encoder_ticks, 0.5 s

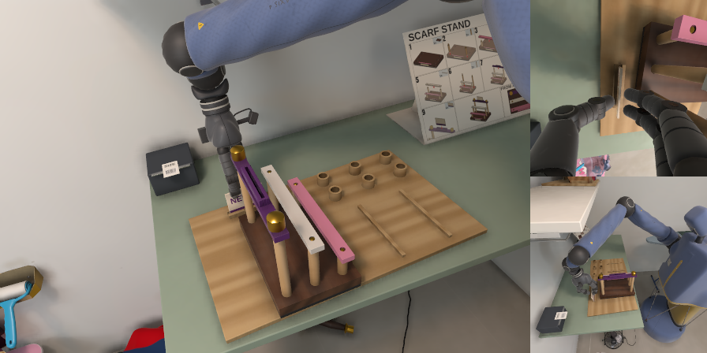R joints 126 -10 -124 73 -68 57 -22, 747 210 82, -23 -5 -97, -96 -17 23, 14, tips 0 -18 175, 15 18 177, -15 19 177. Torso joints 421. Base. Camera 90 203 607, 78 -7 -62, -19 -97 -12
3479,1937,636,2882,1273,2701,1797,14,0,-18,175,15,18,177,-15,19,177,421,0,0,2048

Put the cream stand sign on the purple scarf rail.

3471,1943,642,2892,1278,2687,1807,17,0,-21,177,15,19,178,-15,19,179,421,0,0,2048
